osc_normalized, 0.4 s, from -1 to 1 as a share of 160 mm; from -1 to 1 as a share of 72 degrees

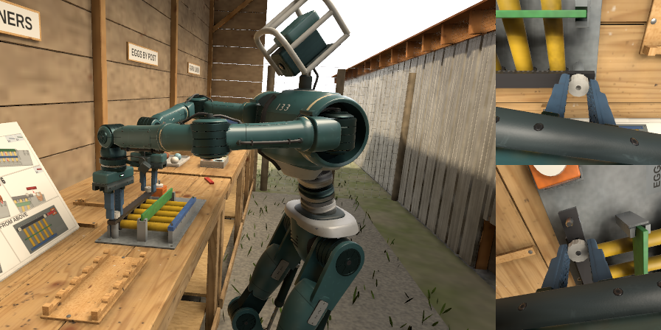R 468 -233 78, 0 0 -100, -91 42 0, 25. L 569 11 78, 0 0 -100, 58 81 0, 25. Base. Camera 529 1003 421, -31 -93 -20, -95 30 6

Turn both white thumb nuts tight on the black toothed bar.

[0.000, 0.000, 0.000, 0.000, 0.000, 0.000, 0.27, 0.000, -0.002, -0.001, 0.000, 0.000, -0.003, 0.27, 0.000, 0.000, 0.000]
